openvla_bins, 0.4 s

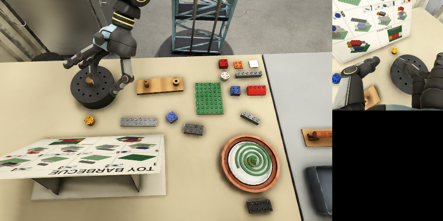R -186 -81 615, -36 86 36, -88 -44 19, 41, tips 0 -33 176, 30 125 157, 0 31 178, -30 121 160. Camera 666, -4 -39 -92

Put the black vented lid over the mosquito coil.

78 98 148 130 131 137 69 128 128 128 128 128 128 128 128 128 128 129 127
